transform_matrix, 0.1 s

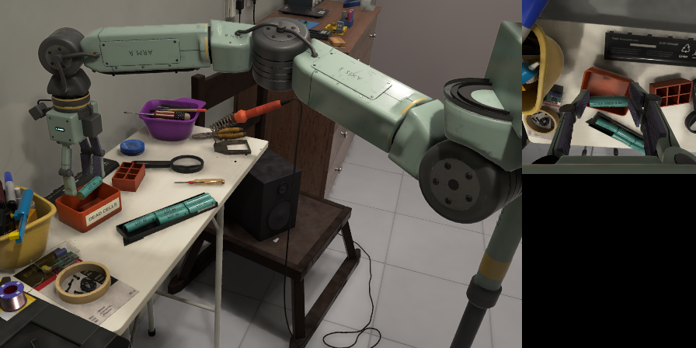R 881 -124 84, 0 1 -100, -6 -100 -1, 64. Camera 407 605 586, 15 -85 -50, -98 -20 6
matrix: 0.998 -0.057 0.000 0.881 -0.057 -0.998 0.005 -0.124 -0.001 -0.005 -1.000 0.084; gripper: 0.064

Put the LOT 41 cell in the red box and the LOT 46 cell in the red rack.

matrix: 0.998 -0.056 -0.001 0.881 -0.056 -0.998 0.005 -0.124 -0.001 -0.005 -1.000 0.073; gripper: 0.054
